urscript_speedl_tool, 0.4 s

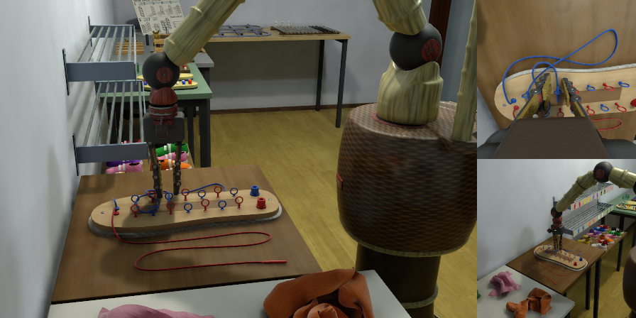R -165 506 1095, 1 100 0, 99 -1 12, 25. Camera 556, 0 37 93, 100 -1 0

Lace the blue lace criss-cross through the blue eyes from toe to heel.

speedl(in_tool([-0.064, 0.005, -0.011, 0.00, 0.00, -0.13]), a=5)
rq_move(207)
